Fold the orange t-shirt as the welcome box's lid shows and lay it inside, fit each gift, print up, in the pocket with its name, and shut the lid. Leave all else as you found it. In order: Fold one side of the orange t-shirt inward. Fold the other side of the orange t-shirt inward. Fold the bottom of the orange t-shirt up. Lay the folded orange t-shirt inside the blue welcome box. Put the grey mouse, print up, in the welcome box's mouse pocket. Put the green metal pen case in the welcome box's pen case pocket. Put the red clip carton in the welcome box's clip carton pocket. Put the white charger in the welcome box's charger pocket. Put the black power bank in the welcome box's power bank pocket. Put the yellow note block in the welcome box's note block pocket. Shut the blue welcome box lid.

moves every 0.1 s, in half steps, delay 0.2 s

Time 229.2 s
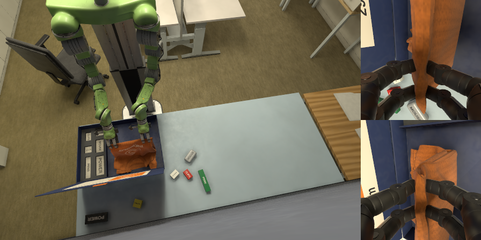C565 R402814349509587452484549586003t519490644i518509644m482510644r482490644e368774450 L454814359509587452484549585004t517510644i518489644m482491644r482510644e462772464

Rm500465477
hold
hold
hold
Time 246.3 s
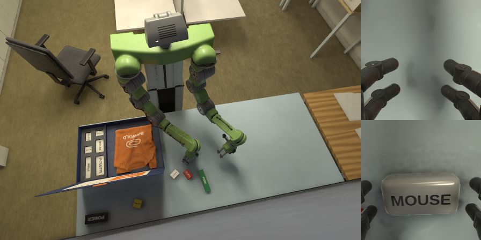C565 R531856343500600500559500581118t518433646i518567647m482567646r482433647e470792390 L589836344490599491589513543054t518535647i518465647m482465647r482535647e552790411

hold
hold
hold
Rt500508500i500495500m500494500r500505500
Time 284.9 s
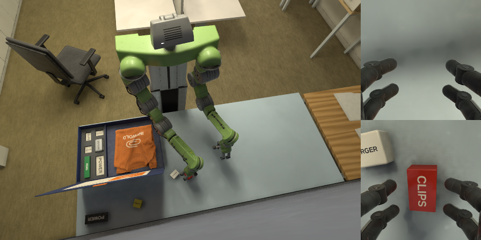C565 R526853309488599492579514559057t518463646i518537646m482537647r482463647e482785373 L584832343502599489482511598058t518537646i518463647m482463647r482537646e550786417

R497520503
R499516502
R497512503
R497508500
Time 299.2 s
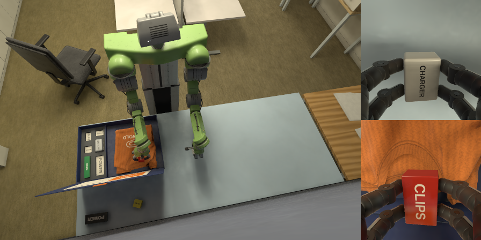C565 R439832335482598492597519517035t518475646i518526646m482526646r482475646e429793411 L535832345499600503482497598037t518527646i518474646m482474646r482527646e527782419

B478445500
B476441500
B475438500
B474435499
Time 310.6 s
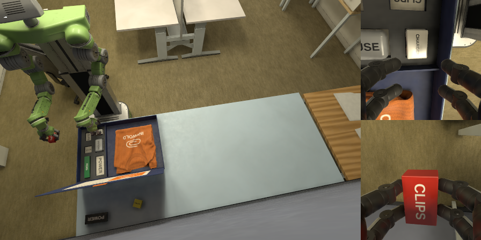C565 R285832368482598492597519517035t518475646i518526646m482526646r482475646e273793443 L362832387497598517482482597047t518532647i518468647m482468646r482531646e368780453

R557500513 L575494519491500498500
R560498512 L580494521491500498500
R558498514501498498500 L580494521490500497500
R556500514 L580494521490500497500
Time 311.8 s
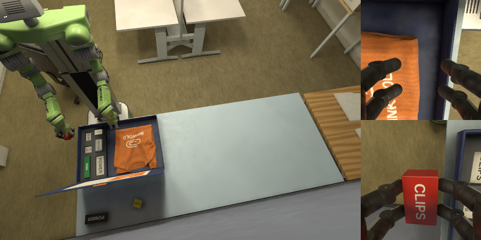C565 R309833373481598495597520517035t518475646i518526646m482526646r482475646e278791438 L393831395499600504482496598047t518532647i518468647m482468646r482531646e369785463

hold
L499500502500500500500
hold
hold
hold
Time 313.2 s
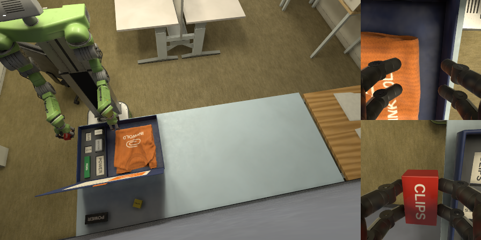C565 R308833373481598495597519517035t518475646i518526646m482526646r482475646e278789438 L393831394499600503482496598047t518532647i518468647m482468646r482531646e369783463

L506500489
L516500474498500499500
L527502455
L537504442496498499500
L545504441
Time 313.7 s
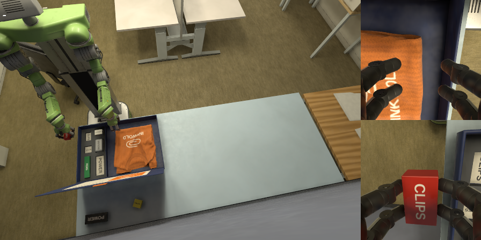C565 R308833373481598495597519517035t518475646i518526646m482526646r482475646e278789438 L395831391499600503482497598047t518532647i518468647m482468646r482531646e371784458

L552502452494498498500
L552500478
L553498502
L556498514
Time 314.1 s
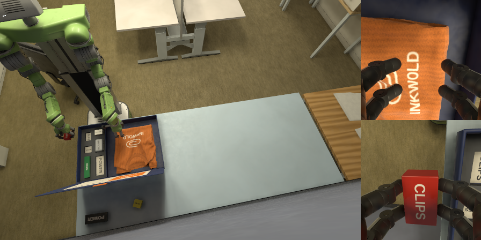C565 R309833373481598495597519517035t518475646i518526646m482526646r482475646e278789438 L405832379500600501481499598047t518532647i518468647m482468646r482531646e376784448

L559500519
R499498502 L563498520
L567498526
L570498534e523506498
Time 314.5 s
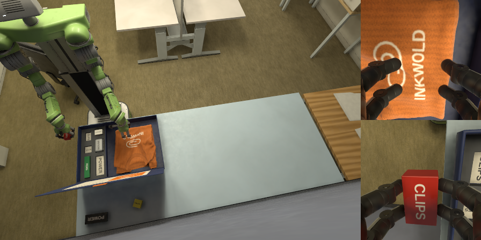C565 R308833373481598495597519517035t518475646i518526646m482526646r482475646e278789439 L415832381500600500481500598047t518532647i518468647m482468646r482531646e379784447

L574498542e523508500
Re501500498 L578496550e523508503
L579496559
L572498564
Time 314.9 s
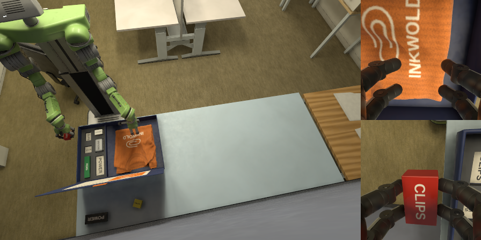C565 R308833373481598495597519517035t518475646i518526646m482526646r482475646e278790438 L430832388499600500481500598047t518532647i518468647m482468646r482531646e383785447

L565496563
L550496553
L535496539
L516498521
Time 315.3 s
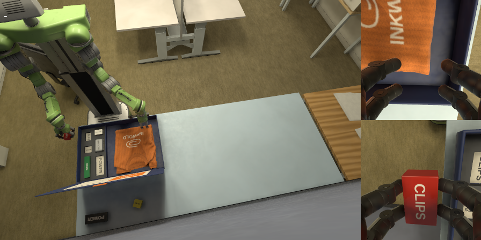C565 R309832373481598495597519517035t518475646i518526646m482526646r482475646e278789438 L446832400499600500481500598047t518532647i518468647m482468646r482531646e388785449

hold
hold
hold
hold
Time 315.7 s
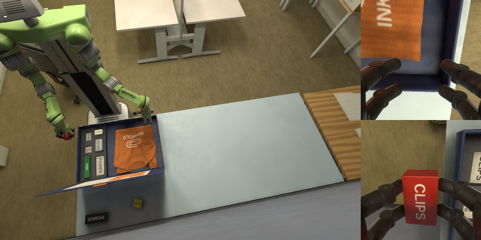C565 R309832373481598495597520517035t518475646i518526646m482526646r482475646e278789438 L451832405500600500481500598047t518532647i518468647m482468646r482531646e390785449

hold
hold
L497498500
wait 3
R499500502e500498500 L497496503e500498500
Re500496503 L497488503e500492500
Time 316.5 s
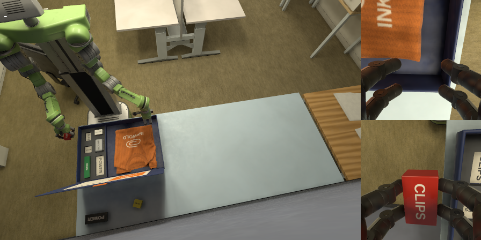C565 R309833373481598495597520517035t518475646i518526646m482526646r482475646e278789438 L451832405500600500481500598047t518532647i518468647m482468646r482531646e390785449

Re500492503 L499480502e500484500
Re500492503 L499472502e501478498
Re500492503 L499470502e501478498
Re500494503 L497476500e500482500
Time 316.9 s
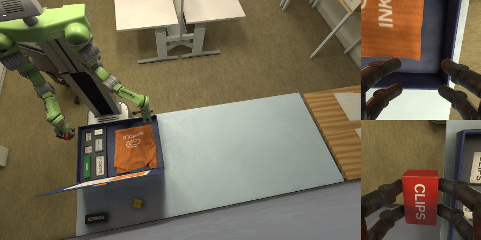C565 R309833373481598495597520517035t518475646i518526646m482526646r482475646e278788439 L451828405500600500481500598047t518532647i518468647m482468646r482531646e390783449

Re500494503 L497484500e500488500
Re499494502 L499490502e500490500
R499500502e499494502 L499490502e500492500
Re499496502 L499490502e500492500
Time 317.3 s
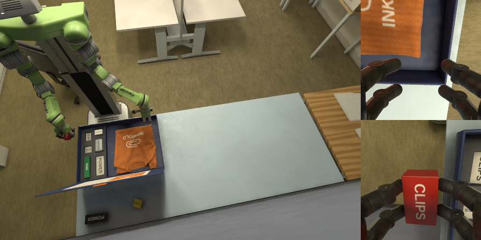C565 R309833373481598495597520517035t518475646i518526646m482526646r482475646e278787439 L451825405500600500481500598047t518532647i518468647m482468646r482531646e390780449

Re499498502 L499492502e500494500
Re500498500 L499494502e500496500
L496494502e499490502
Re499488502 L497488500e499486502
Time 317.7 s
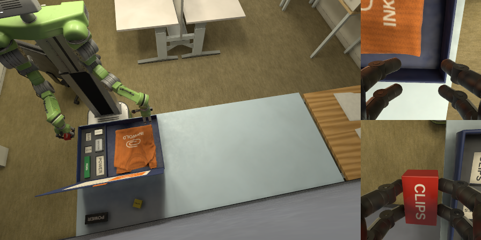C565 R309833373481598495597520517035t518475646i518526646m482526646r482475646e277786439 L451823405500600500481500598047t518532647i518468647m482468646r482531646e390778449

L499486502e500484500
L499486502e500486500
L497488503
hold
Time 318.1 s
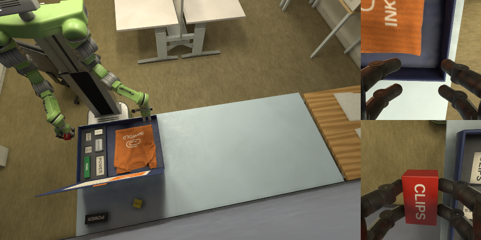C565 R309833373481598495597520517035t518475646i518526646m482526646r482475646e277784439 L451821405500600500481500598047t518532647i518468647m482468646r482531646e390775449

hold
hold
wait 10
R512498504
R526500509
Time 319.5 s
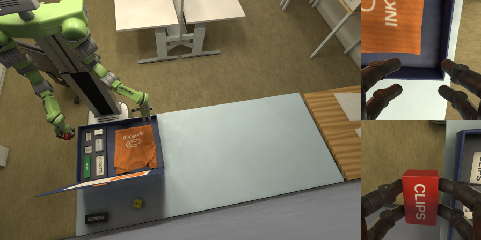C565 R309833373481598495597520517035t518475646i518526646m482526646r482475646e277784439 L451820405500600500481500598047t518532647i518468647m482468646r482531646e390775449

R544502512
R554504516503500500500
R563506518503498500500
R563510518
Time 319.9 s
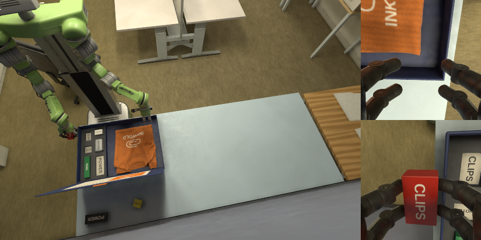C565 R317833376481598495596520518035t518475646i518526646m482526646r482475646e280784437 L451820405500600500481500598047t518532647i518468647m482468646r482531646e390775449

R557518518
R549528516501500498500
R538540513
R528548510
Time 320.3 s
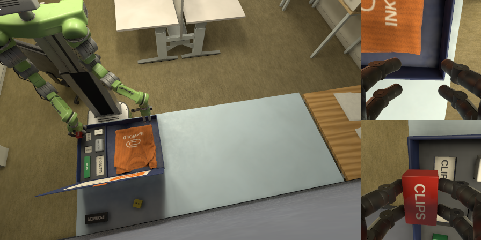C565 R329838379480598496596520519035t518475646i518526646m482526646r482475646e286785434 L451820405500600500481500598047t518532647i518468647m482468646r482531646e390775449

R519544508
R511532506
R503516503
hold
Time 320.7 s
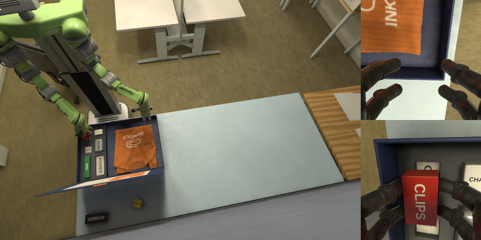C565 R335846380480598497596520519035t518475646i518526646m482526646r482475646e288787433 L451820405500600500481500598047t518532647i518468647m482468646r482531646e390775449

hold
hold
hold
hold
R496500502
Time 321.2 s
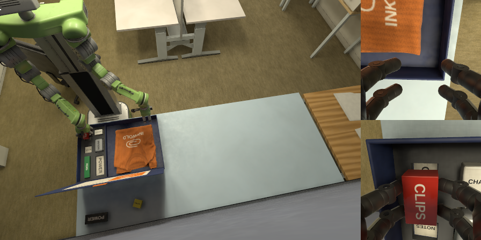C565 R335847380481598496596520519035t518475646i518526646m482526646r482475646e288787433 L451820405500600500481500598047t518532647i518468647m482468646r482531646e390775449

hold
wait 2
R497506500
R494514501
R494518501
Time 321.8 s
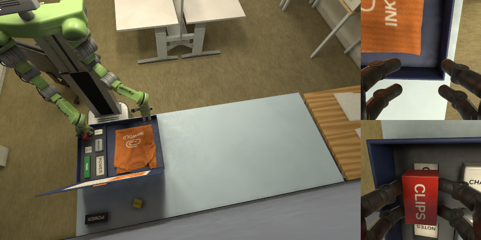C565 R334848380481598496596520519035t518475646i518526646m482526646r482475646e288788433 L451820405500600500481500598047t518532647i518468647m482468646r482531646e390775449

R496520502
R497520500
R496518502
R497512500
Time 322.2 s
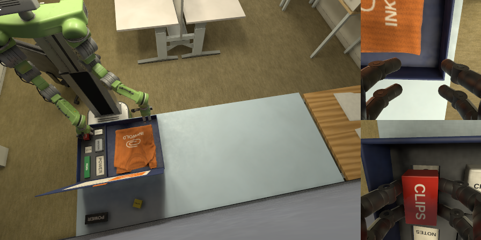C565 R334852380481598497596520519035t518475646i518526646m482526646r482475646e288789433 L451820405500600500481500598047t518532647i518468647m482468646r482531646e390775449

R499510502
R499508502
R499506502
hold
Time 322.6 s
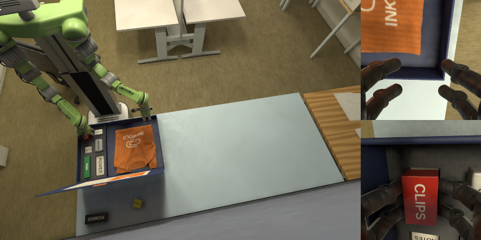C565 R334855380481598497596520519035t518475646i518526646m482526646r482475646e288789433 L451820405500600500481500598047t518532647i518468647m482468646r482531646e390775449

hold
hold
R497502500t500512496i500483494m500484495r500515496
R496504502t500509497i500487496m500488497r500511497
Rt500503499i500495499m500496499r500504499
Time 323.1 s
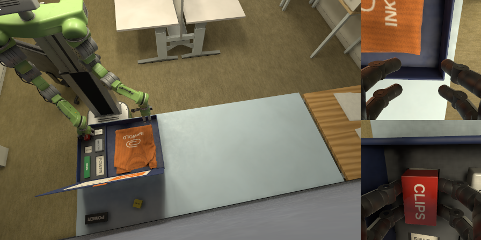C565 R334855380481598497596519519035t518475646i518526646m482526646r482475647e288789433 L451820405500600500481500598047t518532647i518468647m482468646r482531646e390775449

Rt500499500i500501500m500501500r500499500
R497504500i500502500m500502500
hold
R499502502t500500499i500502501m500503501r500500499
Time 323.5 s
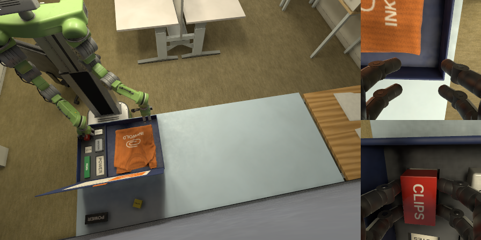C565 R334855380481598496596519519038t518472647i518526646m482526646r482472647e288789433 L451820405500600500481500598047t518532647i518468647m482468646r482531646e390775449

Rt500498500i500505501m500505501r500498500
Rt500498500i500506501m500506501
Rt500498500i500507501m500507501
Rt500499500i500507501m500507501
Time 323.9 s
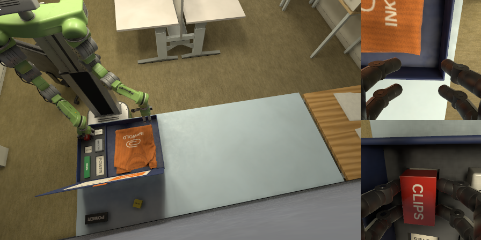C565 R334855380481598496596519519040t518470646i518527646m482526646r482470647e288789433 L451820405500600500481500598047t518532647i518468647m482468646r482531646e390775449

R499500502i500507501m500507501
R500494503t500501500i500507502
R500486503m500506502
R500474503i500504501m500502501
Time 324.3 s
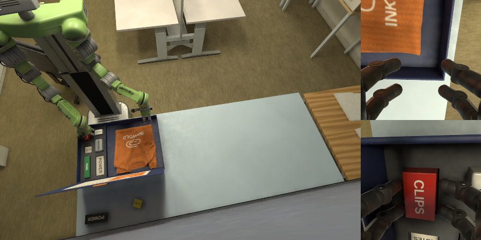C565 R334855380481598496596519519046t518469646i518531646m482532646r482470647e288789433 L451820405500600500481500598047t518532647i518468647m482468646r482531646e390775449

R502462501i500499500m500498500r500499500
R500454503t500499500i500497499m500496499
R499450502m500498499
R497446497m500499500
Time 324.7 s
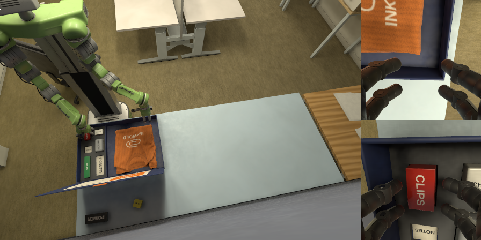C565 R335848380481598496596519519047t518470646i518533647m482532647r482469647e288788433 L451820405500600500481500598047t518532647i518468647m482468646r482531646e390775449

R497448495
R498452493
R495460493
R495470496
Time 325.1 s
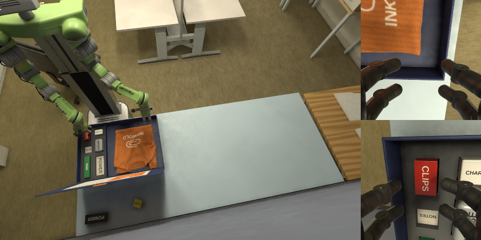C565 R334837379481598496596519519046t518469646i518532646m482531647r482469647e289785432 L451820405500600500481500598047t518532647i518468647m482468646r482531646e390775449

R495478496
R497488497500500500500
hold
hold
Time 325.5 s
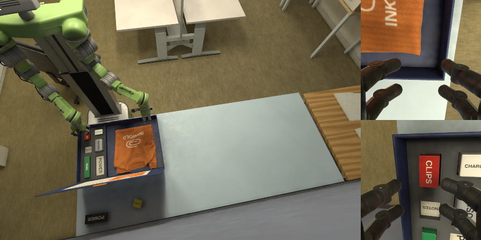C565 R334832378481598496596519519046t518469646i518532646m482531647r482469647e289783432 L451820405500600500481500598047t518532647i518468647m482468646r482531646e390775449

R491500498500504500500t500499500m500501500r500499500
R484498495500508497500t500498500i500501500r500498500
R476498488499514494500
R469500485499520494500t500498500i500502500m500502500r500498500
R461500481498524493500
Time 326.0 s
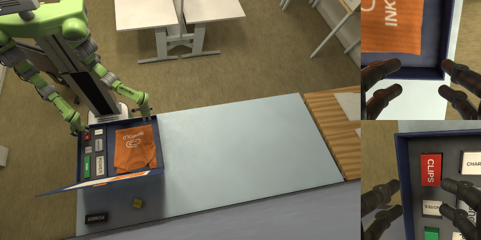C565 R332832377482598497597518515048t518468646i518532646m482532647r482468647e288783432 L451820405500600500481500598047t518532647i518468647m482468646r482531646e390775449

R458498479498526493500t500498500i500502500m500503500r500498500
R455498479498528493500i500502500r500498500
R452498479498530493500t500498500i500503500m500503500r500497500
R453498482499530492500t500498500i500502500m500502500
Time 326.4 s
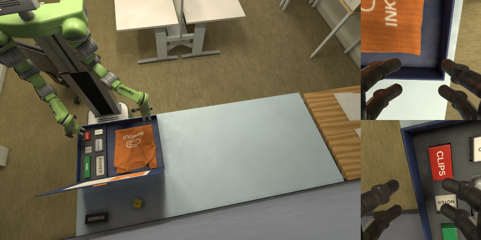C565 R325832373487599499599513498052t518466646i518534646m482534647r482466647e284785432 L451820405500600500481500598047t518532647i518468647m482468646r482531646e390775449

R453498482499528492500t500497500i500502500m500502500r500497500
R453500485498528493500i500502500r500498500
R452500487498528493500t500498500i500503500m500502500r500498500
R452500487498528493500i500502500m500502500
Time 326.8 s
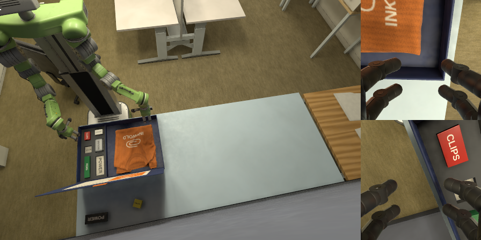C565 R315832369493600501597507477057t518463646i518536646m482536647r482464647e280786433 L451820405500600500481500598047t518532647i518468647m482468646r482531646e390775449

R450500488498528493500t500498500i500502500m500503500r500498500
R451500491498528493500i500502500r500498500
R451498491499530494500t500497500i500503500m500503500r500497500
R451498494500530497500m500502500
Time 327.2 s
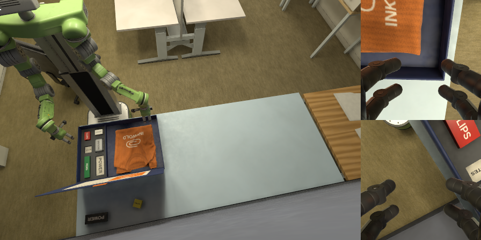C565 R306832366498600500590502457061t518461646i518538646m482539647r482462647e277788435 L451820405500600500481500598047t518532647i518468647m482468646r482531646e390775449

R451500494500530500500t500498500i500503500m500502500r500497500
R450500495499530502500i500502500m500502500
R450500495499528502500t500498500i500502500m500503500r500497500
R448500497500528500500m500502500r500498500
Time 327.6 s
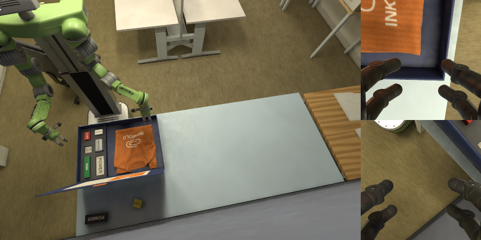C565 R296832364501600500579500439066t518459646i518541646m482541647r482459647e275788436 L451820405500600500481500598047t518532647i518468647m482468646r482531646e390775449

R449502500502530501500t500497500i500502500m500502500r500498500
R449502500502530501500i500502500m500502500r500498500
R449500500499530502500t500498500i500503500m500502500r500498500
R448500501499530502500t500498500m500502500r500498500
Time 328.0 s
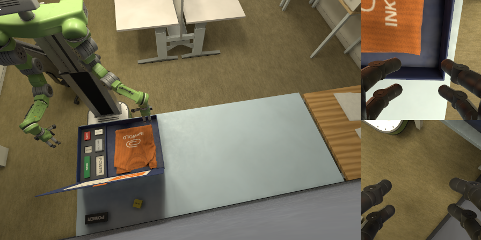C565 R285832363501600500564500423070t518456646i518543646m482543647r482457647e273789437 L451820405500600500481500598047t518532647i518468647m482468646r482531646e390775449

R448500504500528500500t500498500i500503500m500503500r500498500e495496506
R452500505500526500500i500502500m500502500r500498500e495496503
R458500504499522502500t500499500m500502500r500498500e496498502
R468502505500518503500e497502500
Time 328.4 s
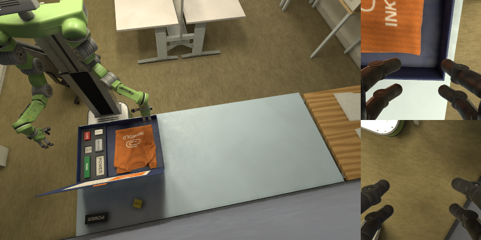C565 R275833363501600500547500412076t518454646i518546646m482546647r482455647e272789438 L451820405500600500481500598047t518532647i518468647m482468646r482531646e390774449

R477500502500512500500e497500500
R489500501500506500500
hold
hold
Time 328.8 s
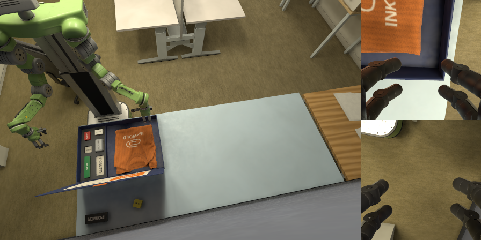C565 R269833363501600500536500407077t518454646i518546646m482547647r482453647e271789438 L451820405500600500481500598047t518532647i518468647m482468646r482531646e390774449

hold
hold
B500498500
B500491500
B500481500
